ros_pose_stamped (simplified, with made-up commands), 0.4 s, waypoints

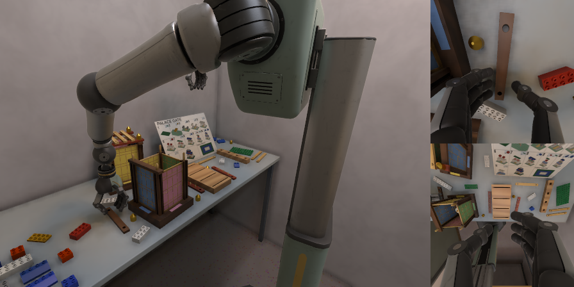R 501 -303 490, 0 -1 -100, -11 -99 1, 32, tips 0 -26 145, 23 24 146, 0 23 147, -23 23 146. L 582 173 49, 0 0 -100, 27 96 0, 32, tips 0 26 145, 23 -24 146, 0 -24 146, -23 -24 146. Base. Camera -96 644 604, 42 -84 -34, -89 -46 4
right_pose: {position: {x: 0.5007, y: -0.3025, z: 0.4904}, orientation: {x: 0.998, y: -0.057, z: -0.001, w: 0.003}}
right_gripper: {position: 0.0316}
right_thumb: {thumb_x: 0.0000, thumb_y: -0.0260, thumb_z: 0.1452}
right_index: {index_x: 0.0230, index_y: 0.0237, index_z: 0.1465}
right_middle: {middle_x: 0.0000, middle_y: 0.0233, middle_z: 0.1466}
right_ring: {ring_x: -0.0230, ring_y: 0.0232, ring_z: 0.1463}
left_pose: {position: {x: 0.5823, y: 0.1727, z: 0.0486}, orientation: {x: 0.138, y: 0.990, z: 0.002, w: 0.002}}
left_gripper: {position: 0.0323}
left_thumb: {thumb_x: 0.0000, thumb_y: 0.0259, thumb_z: 0.1447}
left_index: {index_x: 0.0230, index_y: -0.0241, index_z: 0.1465}
left_middle: {middle_x: 0.0000, middle_y: -0.0241, middle_z: 0.1465}
left_ring: {ring_x: -0.0230, ring_y: -0.0241, ring_z: 0.1465}
base: {forward: 0.0000, left: 0.0000, turn_left: 0.000}

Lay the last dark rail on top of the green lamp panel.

right_pose: {position: {x: 0.5005, y: -0.3021, z: 0.4904}, orientation: {x: 0.998, y: -0.057, z: -0.001, w: 0.003}}
right_thumb: {thumb_x: 0.0000, thumb_y: -0.0266, thumb_z: 0.1451}
right_index: {index_x: 0.0230, index_y: 0.0232, index_z: 0.1464}
right_middle: {middle_x: 0.0000, middle_y: 0.0226, middle_z: 0.1466}
right_ring: {ring_x: -0.0230, ring_y: 0.0233, ring_z: 0.1462}
left_pose: {position: {x: 0.5748, y: 0.1727, z: 0.0396}, orientation: {x: 0.139, y: 0.990, z: 0.001, w: 0.002}}
left_gripper: {position: 0.0334}
left_thumb: {thumb_x: 0.0000, thumb_y: 0.0261, thumb_z: 0.1448}
left_index: {index_x: 0.0230, index_y: -0.0251, index_z: 0.1466}
left_middle: {middle_x: 0.0000, middle_y: -0.0251, middle_z: 0.1466}
left_ring: {ring_x: -0.0230, ring_y: -0.0251, ring_z: 0.1466}
base: {forward: 0.0000, left: -0.0001, turn_left: 0.000}
